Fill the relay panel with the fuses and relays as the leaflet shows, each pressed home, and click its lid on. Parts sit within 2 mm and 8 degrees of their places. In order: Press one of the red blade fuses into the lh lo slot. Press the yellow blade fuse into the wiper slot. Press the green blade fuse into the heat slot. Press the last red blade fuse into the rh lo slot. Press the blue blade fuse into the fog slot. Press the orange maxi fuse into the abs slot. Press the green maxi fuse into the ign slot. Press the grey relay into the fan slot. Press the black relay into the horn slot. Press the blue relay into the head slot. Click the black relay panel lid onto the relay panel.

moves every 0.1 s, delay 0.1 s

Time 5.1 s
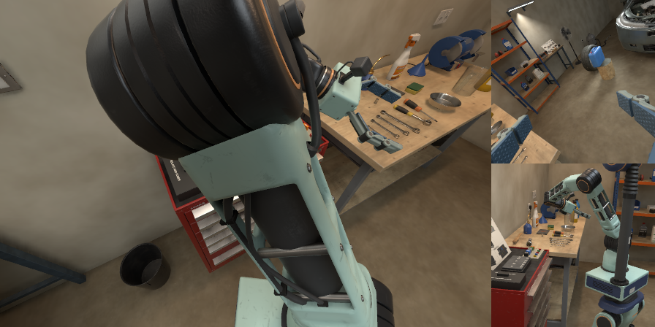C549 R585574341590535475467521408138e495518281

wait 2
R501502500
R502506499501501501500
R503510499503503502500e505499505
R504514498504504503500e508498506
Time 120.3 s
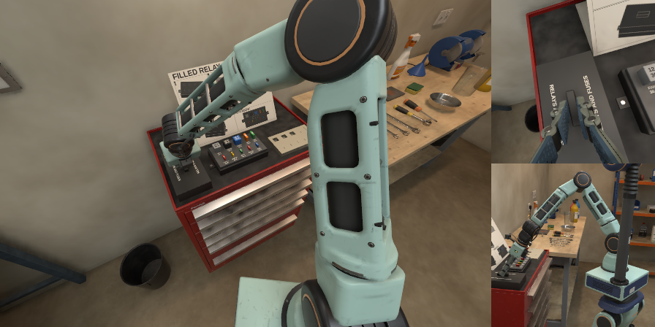C549 R446640369476587543588501548015e525523310

R501480500
R502472502498505500500
R503470504497511500500
R502473505496515499500
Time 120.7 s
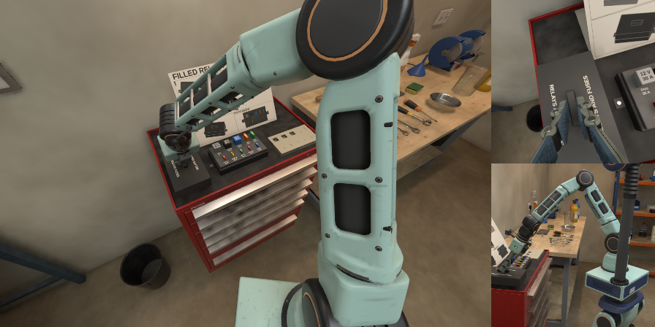C549 R446631369478588543590502543015e528520307

R503478504495517499500
R503481503495518500500
R505482503496518500500
R506484503497518499500
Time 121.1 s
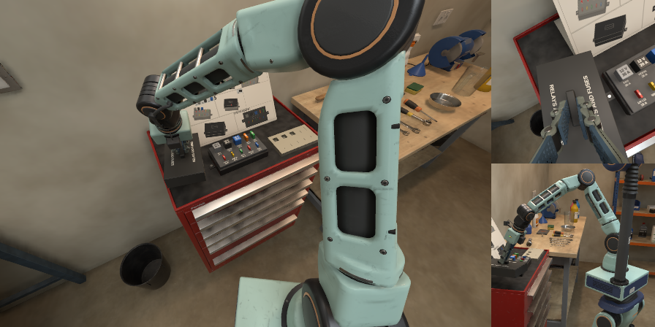C549 R448621371489591540598503519015e526520306

R506486502497518499500
R506488501497519499500
R509490501498519498500
R510493500499518498500
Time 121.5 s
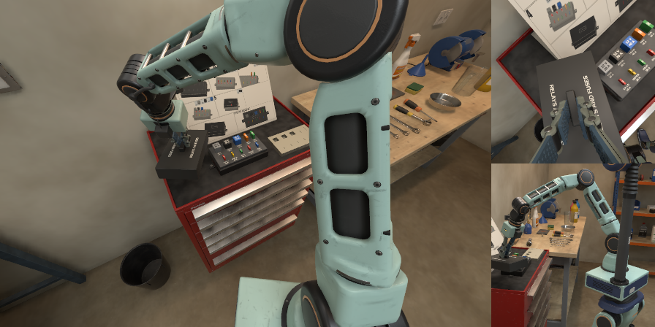C549 R451615372502593537600502490015e522520306

R511495499500518499500
R512498498500518499500
R512500498500518498500
R512503497500518498500
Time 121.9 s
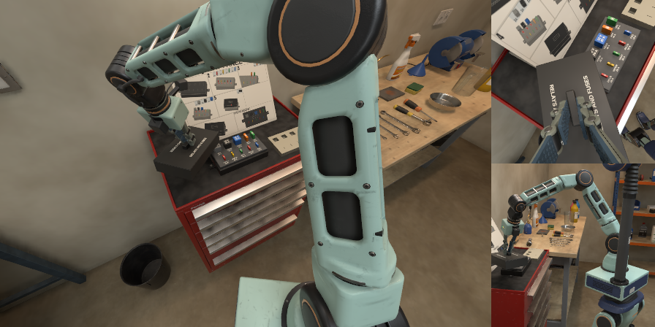C549 R456613371514593535593500464015e518521305

R512504497501518498500
R512505496502517498500
R513506496502518497500
R513507496502518497500
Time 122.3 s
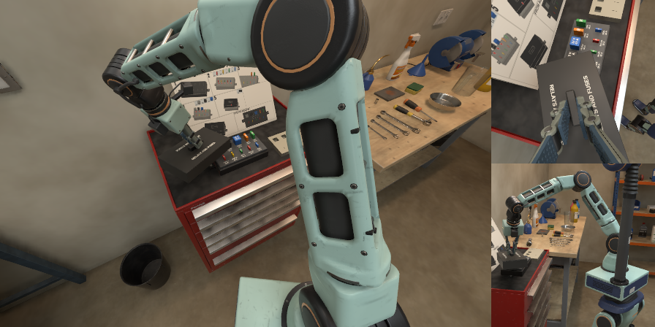C549 R461615370525592531580498440015e514522306

R513508496502518497500
R515507496503518497500
R515506496504517497500
R516503496504515497500
